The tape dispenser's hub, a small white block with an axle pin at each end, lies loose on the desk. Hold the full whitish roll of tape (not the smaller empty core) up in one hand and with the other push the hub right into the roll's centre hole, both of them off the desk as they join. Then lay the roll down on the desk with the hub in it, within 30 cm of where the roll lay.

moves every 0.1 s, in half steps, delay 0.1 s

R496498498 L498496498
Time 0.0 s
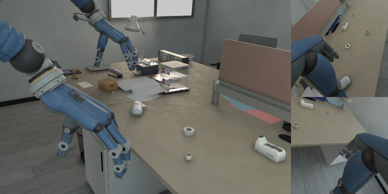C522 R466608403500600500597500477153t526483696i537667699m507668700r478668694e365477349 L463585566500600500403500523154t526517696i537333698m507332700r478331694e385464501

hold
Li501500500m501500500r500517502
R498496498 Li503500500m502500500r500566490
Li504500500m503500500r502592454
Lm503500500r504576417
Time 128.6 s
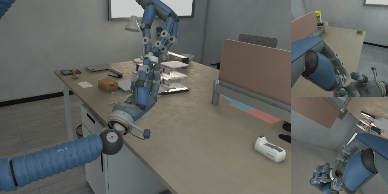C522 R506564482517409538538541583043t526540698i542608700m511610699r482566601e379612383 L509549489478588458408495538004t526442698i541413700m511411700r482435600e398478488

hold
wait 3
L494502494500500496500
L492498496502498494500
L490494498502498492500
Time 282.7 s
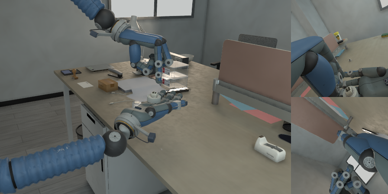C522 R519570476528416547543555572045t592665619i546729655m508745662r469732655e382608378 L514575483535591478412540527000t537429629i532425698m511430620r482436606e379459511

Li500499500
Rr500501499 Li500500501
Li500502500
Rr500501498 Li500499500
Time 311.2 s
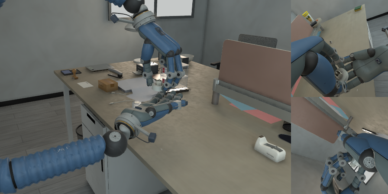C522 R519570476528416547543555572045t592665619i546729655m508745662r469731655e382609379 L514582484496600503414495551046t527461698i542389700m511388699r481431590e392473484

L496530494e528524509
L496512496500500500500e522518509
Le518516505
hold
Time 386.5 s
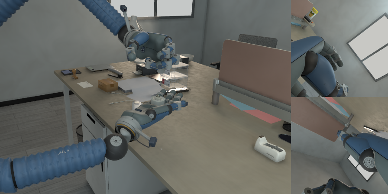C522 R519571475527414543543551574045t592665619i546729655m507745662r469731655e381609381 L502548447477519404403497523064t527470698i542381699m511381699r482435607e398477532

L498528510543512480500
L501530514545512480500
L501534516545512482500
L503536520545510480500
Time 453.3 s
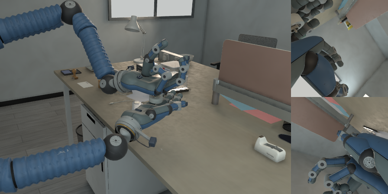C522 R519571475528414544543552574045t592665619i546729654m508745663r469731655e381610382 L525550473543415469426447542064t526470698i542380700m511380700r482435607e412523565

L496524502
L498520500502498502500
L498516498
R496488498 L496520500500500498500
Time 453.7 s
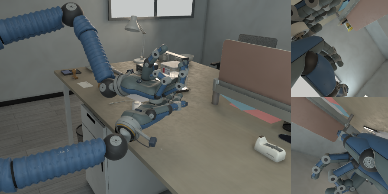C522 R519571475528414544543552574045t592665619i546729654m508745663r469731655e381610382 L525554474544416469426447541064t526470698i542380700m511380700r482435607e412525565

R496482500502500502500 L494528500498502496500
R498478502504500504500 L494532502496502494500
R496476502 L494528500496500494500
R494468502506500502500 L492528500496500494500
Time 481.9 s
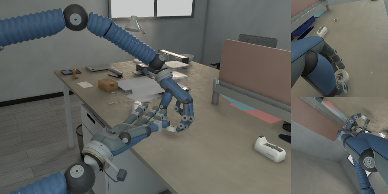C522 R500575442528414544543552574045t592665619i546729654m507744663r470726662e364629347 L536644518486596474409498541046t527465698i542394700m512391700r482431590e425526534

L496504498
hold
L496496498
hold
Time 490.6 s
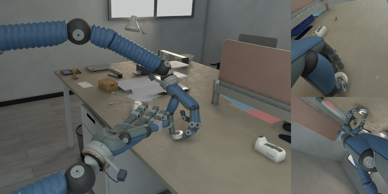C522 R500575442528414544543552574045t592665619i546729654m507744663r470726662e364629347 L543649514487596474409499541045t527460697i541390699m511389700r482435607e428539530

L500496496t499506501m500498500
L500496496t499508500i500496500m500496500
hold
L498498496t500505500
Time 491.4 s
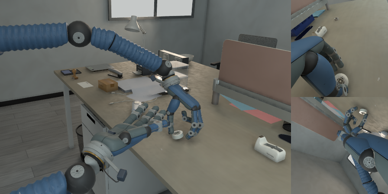C522 R500575442528414544543552574045t592665619i546729654m507744663r470726662e364629347 L544649514487596474409499541059t526470698i541385699m511384699r482435607e428542529

Lt500497500
Lt500499500
L494492498t500498500i500499500m500499500
L494488498t500498500
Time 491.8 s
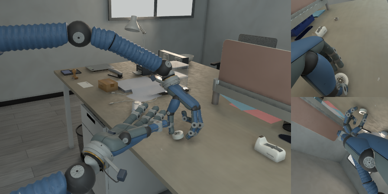C522 R500575442528414544543552574045t592665619i546729654m507744663r470726662e364629347 L544649514487596474409499541058t526468698i541385699m511384699r482435607e428542529

L494484498
L494480498
L494478498
L496478498
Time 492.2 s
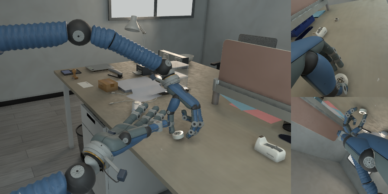C522 R500575442528414544543552574045t592665619i546729654m507744663r470726662e364629347 L544647514487596474409499541057t527467698i542384699m511383699r482435607e428540529

hold
hold
L494494500
hold
hold
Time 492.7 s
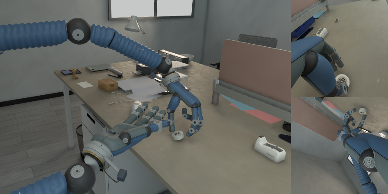C522 R500575442528414544543552574045t592665619i546729654m507744663r470726662e364629347 L544646514487596474409499541057t527466698i542384699m511383699r482435607e428539529

hold
L494474498e502522504
L494454498t500502500i500498500m500499500e500506506
L492426500
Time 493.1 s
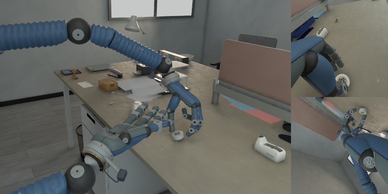C522 R500575442528414544543552574045t592665619i546729654m507744663r470726662e364629347 L544645514487596474409499541057t527466698i542384699m511383699r482435607e428538529

L486410501504500498500t500504500i500496500m500496500
L472400503510500496500e487420473
L456398508516500493500t500504500i500496500m500496500e474390461
L437404515522500491500t500504500i500496500m500496500e462370462
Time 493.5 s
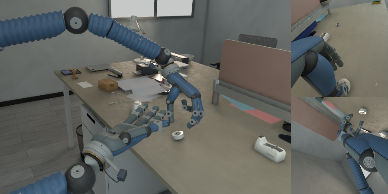C522 R500575442528414544543552574045t592665619i546729654m507744663r470726662e364629347 L543633514488596475409500541064t526470698i542380699m511380700r482435607e425525529

L421414522524500491500t500504500
L407428526524502491500t500505500i500496500m500496500
L401444529524502493500m500497500
L403456529522502493500t500505500i500495500m500495500e444410493
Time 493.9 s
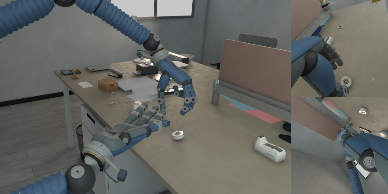C522 R500575442527414543543551574045t592665619i546729654m507744663r470726662e364629347 L532619517495599487408501540073t526475698i542376699m511376700r482435607e415498525

L411464526520502495500m500497500e450430496
L427470522514502497500t500505500i500495500m500495500e462452500
L443478517510502500500e478472495
L465486512e496494490
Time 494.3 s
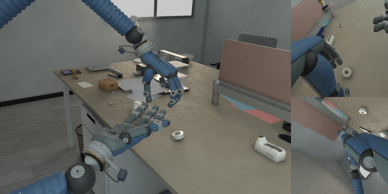C522 R500575442527414543543551574045t592665619i546729654m507744663r470726662e364629347 L518613522501600498409502540083t526480698i542371699m511371700r482435607e403481527

Le511508485
hold
hold
L496496498
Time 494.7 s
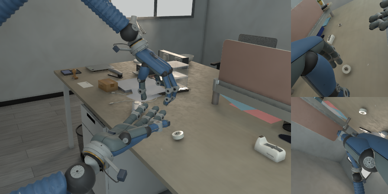C522 R500575442528414544543552574045t592665619i546729654m507744663r470726662e364629347 L514611524501600500409501541087t526482698i542369699m511368700r482435607e400478527

hold
hold
hold
L498496498
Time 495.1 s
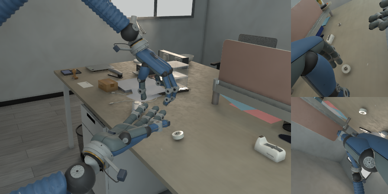C522 R500575442528414544543552574045t592665619i546729654m507744663r470726662e364629347 L514611524500600500409500541088t526482698i542369699m511368700r482435607e400478526

hold
hold
hold
hold
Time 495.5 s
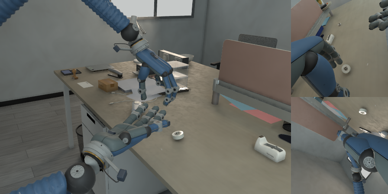C522 R500575442528414544543552574045t592665619i546729654m507744663r470726662e364629347 L514611524500600500409500541088t526482698i542369699m511368700r482435607e400478526

hold
hold
hold
hold
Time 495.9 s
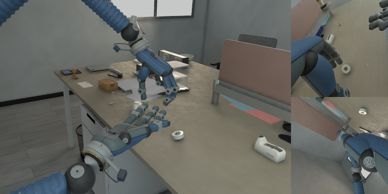C522 R500575442528414544543552574045t592665619i546729654m507744663r470726662e364629347 L514611524500600500409500541088t526482698i542369699m511368700r482435607e400478526

done
